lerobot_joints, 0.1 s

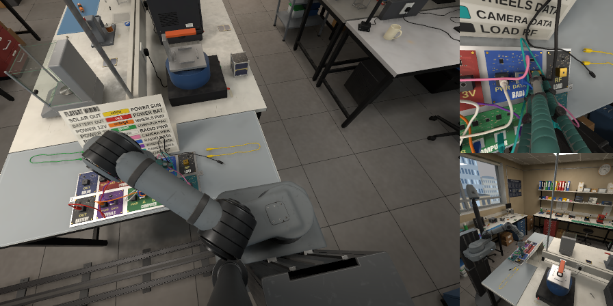R joints -96 46 65 82 -51 52 18, 399 395 920, 28 -33 -90, 68 -60 42, 14. Torso joints 894. Base. Camera 3 158 1708, 46 -8 -89, -17 -98 0
{"j1.pos": -96.5, "j2.pos": 45.7, "j3.pos": 64.7, "j4.pos": 81.7, "j5.pos": -50.6, "j6.pos": 52.0, "j7.pos": 18.2, "grip.pos": 11, "t1.pos": 893.7, "forward.pos": 0.0, "left.pos": 0.0, "turn_left.pos": 0.0}

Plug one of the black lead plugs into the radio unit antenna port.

{"j1.pos": -96.3, "j2.pos": 45.5, "j3.pos": 64.6, "j4.pos": 81.5, "j5.pos": -50.5, "j6.pos": 52.3, "j7.pos": 17.9, "grip.pos": 22, "t1.pos": 894.0, "forward.pos": 0.0, "left.pos": -0.2, "turn_left.pos": 0.0}
